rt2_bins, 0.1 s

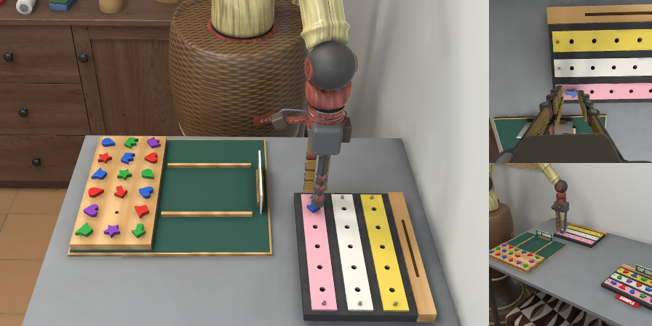R 616 -63 69, 0 0 -100, 94 -34 0, 33. Base. Camera 1393 -511 871, -72 28 -64, 35 94 1

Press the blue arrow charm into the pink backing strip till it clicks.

0 128 128 128 128 128 113 192 128 128 128
